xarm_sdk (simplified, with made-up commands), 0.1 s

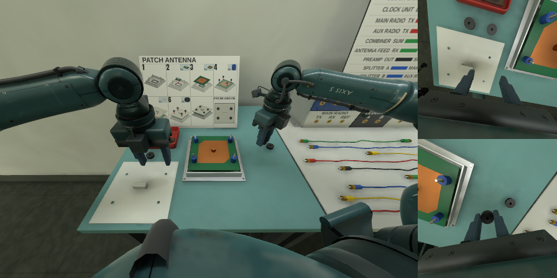R 394 -299 875, 0 0 -100, 36 -93 0, 27. L 379 48 903, 0 -1 -100, -27 -96 0, 56. Base. Head -16 42. Camera 110 -23 1195, 71 -21 -67, -28 -96 0
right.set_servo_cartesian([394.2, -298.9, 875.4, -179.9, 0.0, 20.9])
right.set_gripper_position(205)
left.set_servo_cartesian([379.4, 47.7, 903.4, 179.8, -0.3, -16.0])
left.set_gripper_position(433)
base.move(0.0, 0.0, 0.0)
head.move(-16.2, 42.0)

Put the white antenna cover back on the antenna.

right.set_servo_cartesian([394.2, -299.1, 876.1, -179.9, 0.1, 20.9])
right.set_gripper_position(155)
left.set_servo_cartesian([370.3, 95.0, 900.4, 180.0, 0.0, -16.0])
base.move(-0.1, 0.0, 0.0)
head.move(-16.1, 42.0)
